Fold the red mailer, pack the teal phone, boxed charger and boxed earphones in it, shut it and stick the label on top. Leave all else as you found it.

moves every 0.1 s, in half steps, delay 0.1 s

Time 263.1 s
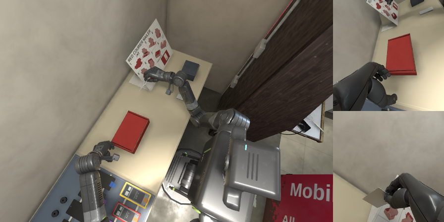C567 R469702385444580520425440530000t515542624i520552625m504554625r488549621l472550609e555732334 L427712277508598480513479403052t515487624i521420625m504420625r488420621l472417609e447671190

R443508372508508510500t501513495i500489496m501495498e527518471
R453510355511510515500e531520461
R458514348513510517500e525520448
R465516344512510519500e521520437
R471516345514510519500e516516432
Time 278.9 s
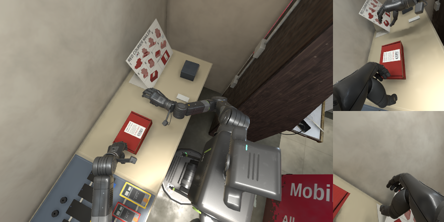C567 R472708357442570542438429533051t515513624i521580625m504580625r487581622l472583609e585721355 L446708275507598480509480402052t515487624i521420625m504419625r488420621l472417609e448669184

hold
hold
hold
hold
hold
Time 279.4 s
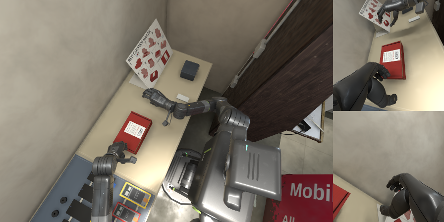C567 R473708357442570542438429533051t515513624i521580625m504580625r487581622l472583609e585721355 L446708275507598480509480402052t515487624i521420625m504419625r488420621l472417609e448669184

hold
hold
hold
hold
hold
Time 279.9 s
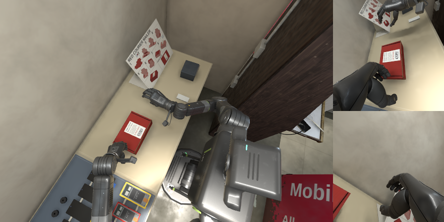C567 R473708357442570542438429533051t515513624i521580625m504580625r487581622l472583609e585721355 L446708275507598480509480402052t515487624i521420625m504419625r488420621l472417609e448669184

done
